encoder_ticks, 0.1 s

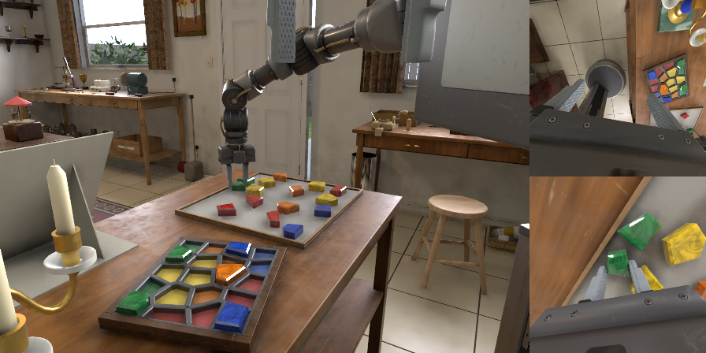R joints 74 71 -112 56 -55 15 -16, 386 -724 34, 0 0 -100, -99 -12 0, 39. L joints 147 19 -124 125 -49 37 -137, 401 148 418, 0 0 -100, 49 -87 0, 110. Torso joints 786. Base. Camera 506 419 406, -17 -94 -29, -98 18 0
2890,2857,769,2687,1426,2222,1865,39,3723,2263,640,3472,1488,2472,490,110,786,0,0,2048

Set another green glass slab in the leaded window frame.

2897,2861,770,2692,1418,2218,1863,29,3723,2264,640,3473,1488,2472,490,110,786,0,0,2048
